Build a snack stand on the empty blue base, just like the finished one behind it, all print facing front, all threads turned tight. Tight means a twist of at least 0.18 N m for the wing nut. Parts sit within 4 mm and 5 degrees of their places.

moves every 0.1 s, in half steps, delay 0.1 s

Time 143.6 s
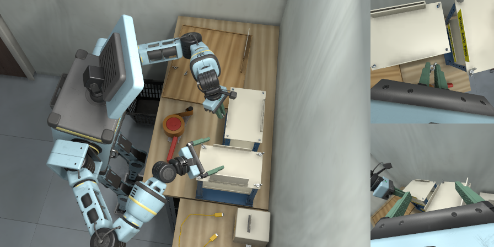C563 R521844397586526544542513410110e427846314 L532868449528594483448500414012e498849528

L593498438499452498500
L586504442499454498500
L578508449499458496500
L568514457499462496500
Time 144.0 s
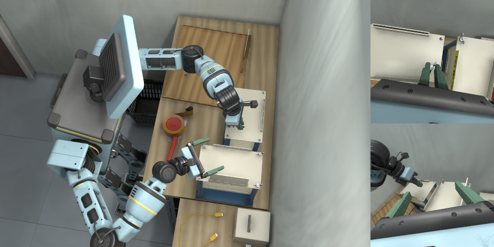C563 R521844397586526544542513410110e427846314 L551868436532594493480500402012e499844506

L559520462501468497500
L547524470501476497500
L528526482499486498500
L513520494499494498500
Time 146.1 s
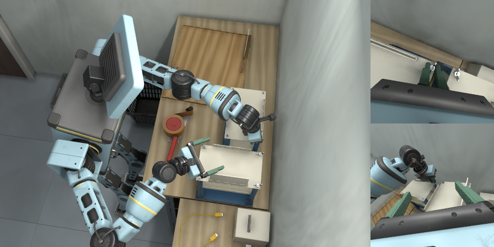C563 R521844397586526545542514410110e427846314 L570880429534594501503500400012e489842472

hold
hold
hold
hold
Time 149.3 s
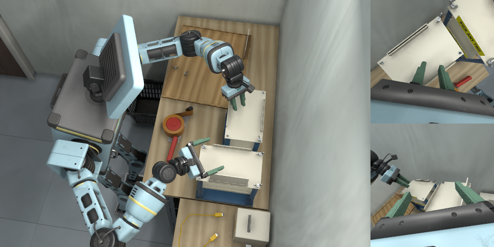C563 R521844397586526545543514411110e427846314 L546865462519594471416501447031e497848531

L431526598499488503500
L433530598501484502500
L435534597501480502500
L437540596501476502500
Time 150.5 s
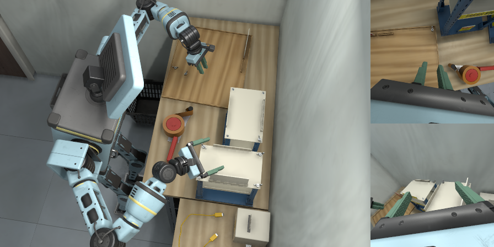C563 R521844397586526545543514411110e427846314 L511891527530594483451500413026e445854590

L474554605500478500500
L465554604500480500500e404460508
L457556598502480499500
L450560592500480500500
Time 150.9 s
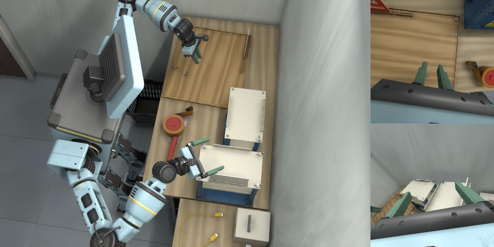C563 R521844397586526545542514410110e427846314 L504903550532594488466500406026e422845594

L441562583500480500500
L433564571500480500500
L424568550501482502500e442478490
L418572527501484502500e453486490
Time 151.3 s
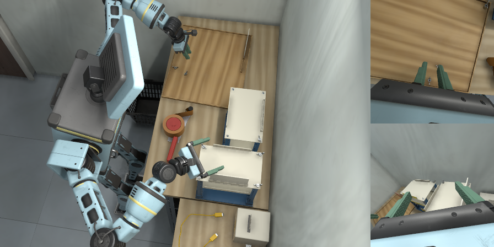C563 R521844397586526545543514410110e427846314 L490917566534594493481500402026e406836592

L422570505500488500500e463492491
L436560490500490500500
L458540487
L481518494
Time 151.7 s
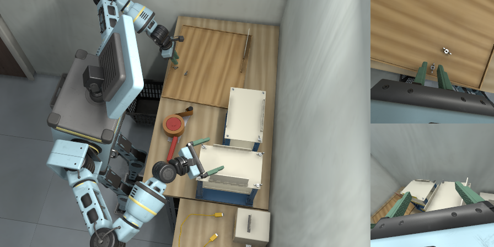C563 R521844397586526545542514410110e427846314 L475931567534594496490500401026e398835591

hold
L500500500
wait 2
L501512497500498500500
L501524496
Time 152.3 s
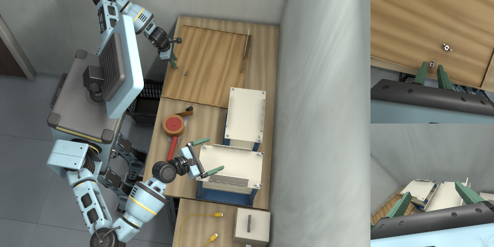C563 R521844397586526545542513410110e427846314 L474932566534594496490500401026e397835591

L501530496500498500500
L501530497
L501530497
L499528498
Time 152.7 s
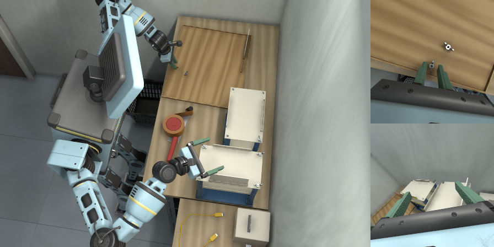C563 R521844397586526545542514410110e427846314 L474938565534594497491500400026e400839592

L500524500
L500520500
L500512500
hold
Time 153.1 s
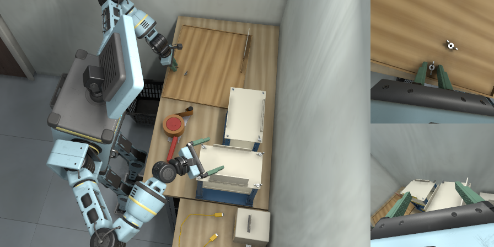C563 R521844397586526545542513410110e427846314 L474943565534594497491500400026e403841593

L500504500501500502474
hold
hold
hold
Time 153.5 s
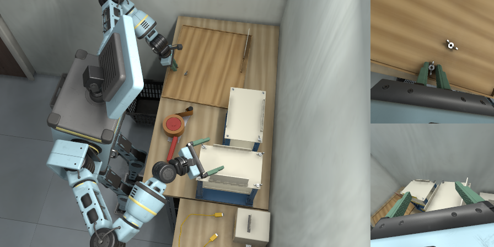C563 R521844397586526545542514410110e427846314 L474943565534594497491500400013e403842593

hold
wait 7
L501494502
L503480503
L515458508
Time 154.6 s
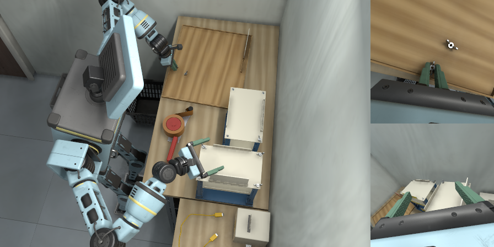C563 R521844397586526545542514410110e427846314 L474943565534594497491500400013e403841593

L531442511500502500500
L556434509500504500500
L579432504500506500500
L589434483500508500500e543522509
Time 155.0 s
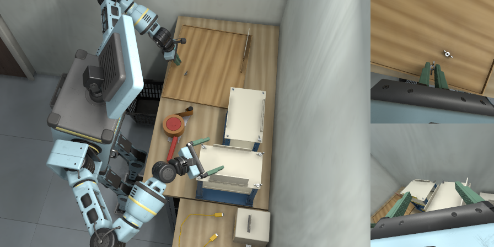C563 R521844397586526545542513410110e427846314 L480931567534594497490500401013e403837592

L586436459500508500500
L577440435499510498500
L570442418499510498500
L561446409500510500500
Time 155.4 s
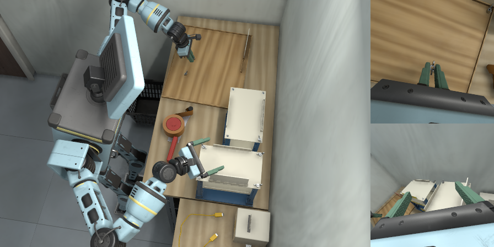C563 R521844397586526544542513410110e427846314 L499918559533594494483500401013e414842594

L554448402500510500500
L546452397500510500500
L538454393500508500500
L530454391499508498500
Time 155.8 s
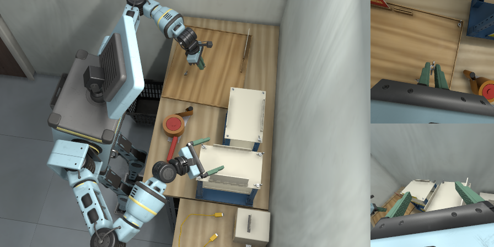C563 R521844397586526544542513410110e427846314 L511906538533594492475500403013e435851593

L521454390499510498500e602528458
L511454387500512500500e605520447
L502452386500512500500e602514439
L492454387498512501500e594508433
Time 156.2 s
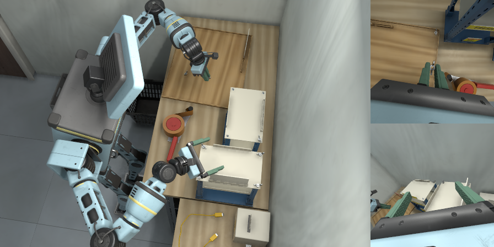C563 R521843397586526544542513410110e427846314 L516896515533594490468500405013e457858584

L486452387498512501500e591500426
L485450389500512500500e587492419
L489452390500514500500
L504452391500512500500
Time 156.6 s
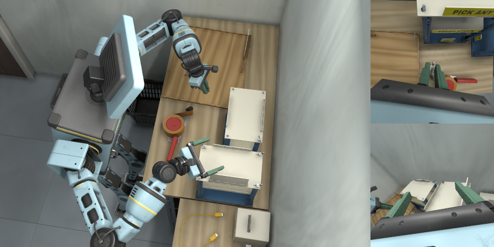C563 R521844397586526544542514410110e427847314 L514886490531594487460500408013e478858568

L519458391500508500500
L532460391500506500500
L540462390
L544468391
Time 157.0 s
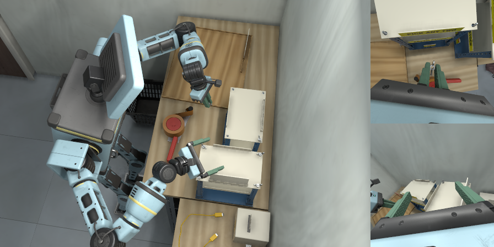C563 R521844397586526544542514410110e427846314 L517876466530594485454500411013e493854545

L545478395
L542492404
L537508420
L525518448
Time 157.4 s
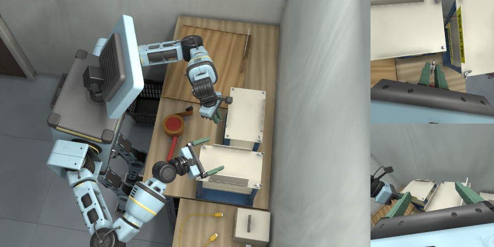C563 R521844397586526544542514410110e427846314 L527871444530594485453501412013e499849522

L515522474
L506516492
hold
L501500502
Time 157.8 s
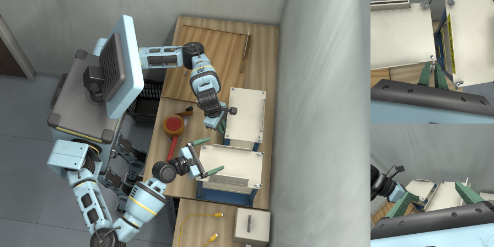C563 R521844397586526545542514410110e427846314 L530875436530594484453500412013e500850515

hold
hold
hold
L508502498
L516506492
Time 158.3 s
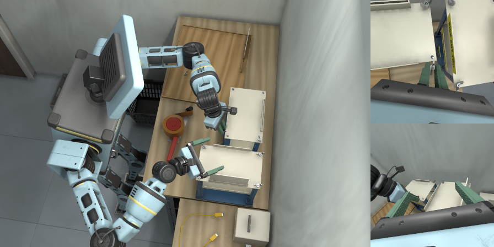C563 R521844397586526545542513410110e427846314 L530875436530594484453500412013e500850515

L522510489
L523510488
L516512492
L509514495
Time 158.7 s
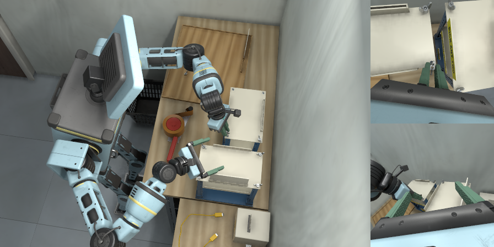C563 R521844397586526544542514410110e427846314 L535876434530594484453500412013e500851513

L504514499
L502514499
L500514500
L500512500
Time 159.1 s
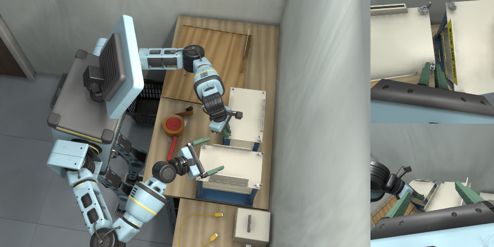C563 R521844397586526545542513410110e427846314 L536879434530594484453500412013e500852512

hold
hold
hold
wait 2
L500504500500524500500
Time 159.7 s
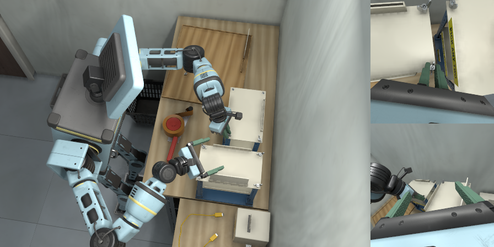C563 R521844397586526545542514410110e427846314 L536880434530594484453500412013e500853513

L500504500500550500500e499498523
L500504500500572500500e499486530
L500504500502590499500
L500504500502598499500
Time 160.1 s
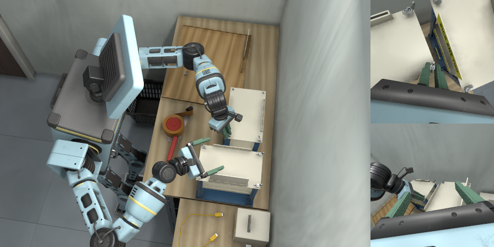C563 R521844397586526545542514410110e427846314 L536880433524594475428500431013e499851517

L501502502502598499500
L501502502502578499500
L500502500500542500500
L500502500500512500518
